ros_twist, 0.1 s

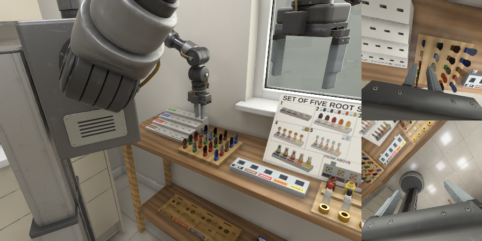R 431 -324 471, 0 0 -100, 0 -100 0, 110. L 512 279 143, 0 0 -100, 40 -91 0, 25. Base. Camera 54 -639 584, 33 85 -41, 92 -38 -6

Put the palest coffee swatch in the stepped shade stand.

right_twist: {linear: {x: 0.000, y: 0.000, z: 0.000}, angular: {x: 0.00, y: 0.00, z: 0.00}}
right_gripper: {position: 0.110}
left_twist: {linear: {x: 0.004, y: 0.007, z: -0.037}, angular: {x: 0.04, y: 0.03, z: 0.03}}
left_gripper: {position: 0.025}
cmd_vel: {linear: {x: 0.000, y: 0.000}, angular: {z: 0.00}}
